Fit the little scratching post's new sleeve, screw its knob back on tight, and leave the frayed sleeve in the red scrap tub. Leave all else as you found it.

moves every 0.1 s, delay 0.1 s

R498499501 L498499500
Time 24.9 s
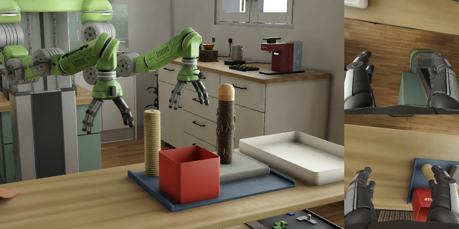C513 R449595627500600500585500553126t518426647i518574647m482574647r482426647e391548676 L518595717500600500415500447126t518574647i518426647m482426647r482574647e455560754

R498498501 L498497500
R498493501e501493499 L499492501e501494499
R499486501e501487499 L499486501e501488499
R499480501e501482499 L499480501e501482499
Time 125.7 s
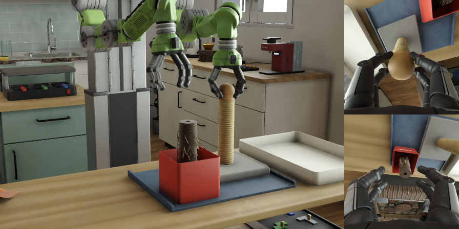C513 R500557602509599488582500557069t519457647i518543646m482542646r482457647e453522670 L546572642500600500401500489033t519524645i518475646m482475645r482525646e522514716

Lt499484495i501524492m501523492r501476492
Re501499498 Lt500499500i500501500m500501500r500499500e501506498
L499498501499499500500t500501500i500499500m500499500r500501500
L500498501500497500500t500501500i500499500m500499500r500501500
L500499501500492500500t500501500i500499500m500499500r500501500
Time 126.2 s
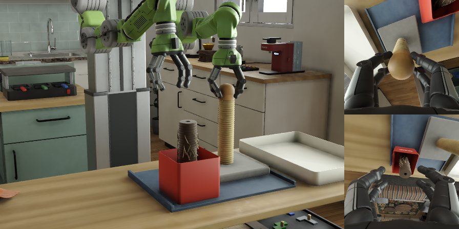C513 R499557602509599488582500557069t519457647i518543646m482542646r482457647e453522670 L545571642500600500401500488038t519526646i518472647m482472646r482527646e522516716

L500499501500484500500t500502500i500499500m500499500r500502500
L499499502500468500500t500506500i500494500m500496500r500505500
L499500502500453500500t500507500m500495500r500506500
L499500502500446500500t500504500i500496500m500495500
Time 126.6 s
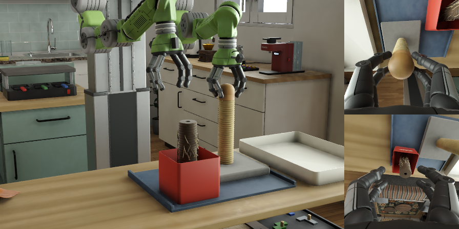C513 R499557602509599488582500557069t519457647i518543646m482542646r482457647e453522670 L545571642500600500411500455045t519530646i518469647m482469646r482531646e522517716

L500500502500444500500m500498500r500502500
L500500501500444500500
L499500501500445500500
L499499501500445500500
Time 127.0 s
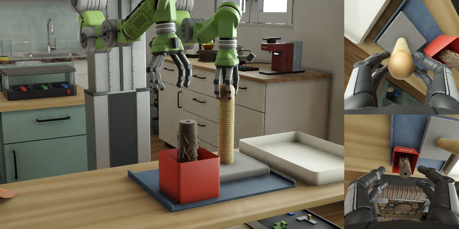C513 R499557602509599488582500557069t519457647i518543646m482542646r482457647e453522670 L546571642500600500473500404050t519533646i518467647m482466646r482534646e523522715

L499499502500445500500
L500499502500445500500
L500500502500445500500
L500499501500445500500
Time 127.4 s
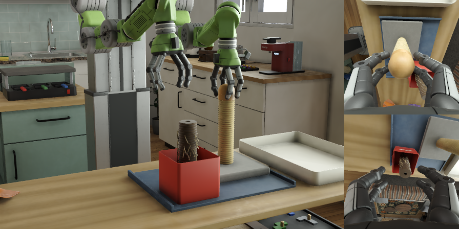C513 R499557602509599488582500557069t519457647i518543646m482542646r482457647e453522670 L546571642500600500552500415050t519533646i518467647m482466646r482534646e523527714

L499499501500444500500
L499499501500444500500e501505497
L499499501500445500500e501500499
L499499502500445500500
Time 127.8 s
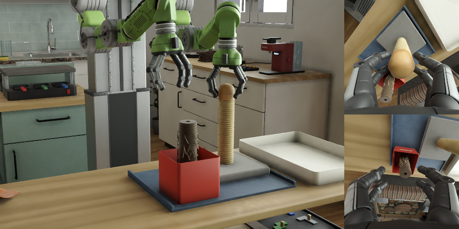C513 R499557602509599488582500557069t519457647i518543646m482542646r482457647e453522670 L546571642500600500598500481050t519533646i518467647m482466646r482534646e523531713

L500500502500445500500e501501498
L500499501500445500500e501498498
L500499501500444500500e501498498
L499500502500444500500e501500498
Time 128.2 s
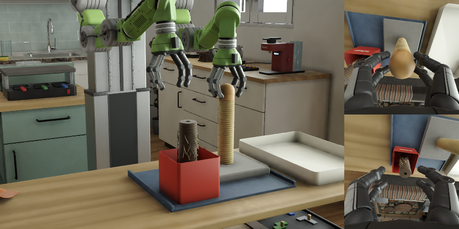C513 R499557602509599488582500557069t519457647i518543646m482542646r482457647e453522670 L545571642500600500581500559050t519533646i518467647m482466646r482534646e523531713

L500499502500444500500e501500498
L500499501500445500500e501500499
L500499501499445500500e501500498
L499499502499445500500e500500498
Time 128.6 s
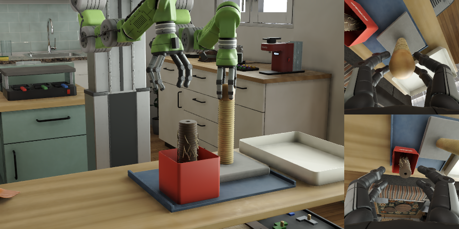C513 R499557602509599488582500557069t519457647i518543646m482542646r482457647e453522670 L546571642500600500512500599050t519533646i518467647m482466646r482534646e523531713

L499499502500448500500e501500499
L500499501500467500500
hold
L500499501500498500500
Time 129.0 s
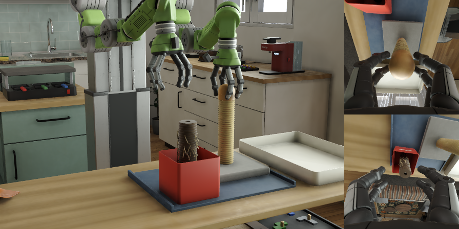C513 R499557602509599488582500557069t519457647i518543646m482542646r482457647e453522670 L546571642500600500454500589050t519533646i518467647m482466646r482534646e523531713

hold
L499499502t499498500i500503500m500502500r500498500
Lt499496500i500505500m500505500r500495500
L500500502500501500500i500505500
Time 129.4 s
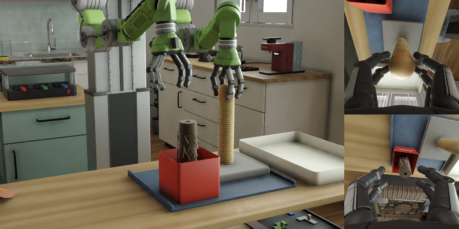C513 R499557602509599488582500557069t519457647i518543646m482542646r482457647e453522670 L545571642500600500453500588048t519532646i518468647m482467646r482533646e523531712

Lt500496500i500505500m500505500r500495500
L500500501500503500500t500496500i500505500m500505500r500495500
L499499501500508500500t500496500i500501500r500500501
L499499502500516500500t501500500i500501500m500501500r500499500
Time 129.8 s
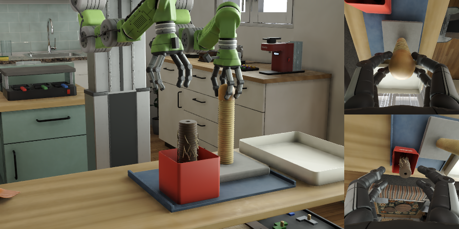C513 R499557602509599488582500557069t519457647i518543646m482542646r482457647e453522670 L546571642500600500457500590040t518528646i518473647m482472646r482529647e523531712

L500500502499531500500t500488497i500519494m500517495r500481494
L500500501500544500500t500476491i500536484m500534485r500464485
L499499501500550500500t500468485i500545475m500544476r500456476
L499499501500552500500i500543476m500542477r500457478
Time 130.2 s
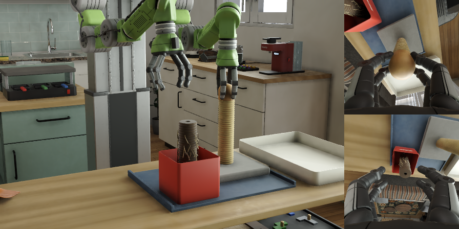C513 R499557602509599488582500557069t519457647i518543646m482542646r482457647e453522670 L546572642500600500505500600034t519525646i518475646m482475646r482526646e523530713

L499498502500552500500t499470486m500541478
L499498502500552500500t498471487i500542477
L499498502500552500500i500543477
L500498502499551500500
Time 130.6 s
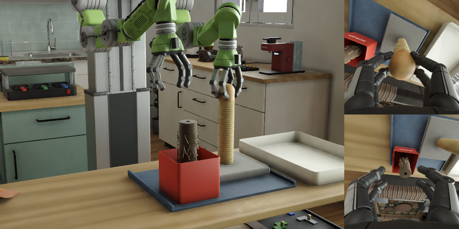C513 R499557602509599488582500557069t519457647i518543646m482542646r482457647e453522670 L546572642500600500574500567033t520524645i518476646m482476645r482525645e523526714

L500498501500552500500
L500498501500552500500
L500498501500552500500
L500498501500552500500
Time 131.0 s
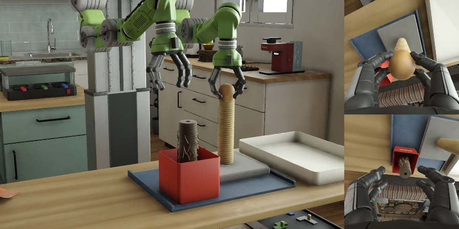C513 R499557602509599488582500557069t519457647i518543646m482542646r482457647e453522670 L545572642500600500600500497033t520524645i518476646m482476645r482525645e523523715

L500498501500551500500e500498500
L500498501499551500500
L500498501500552500500
L500498501500552500500
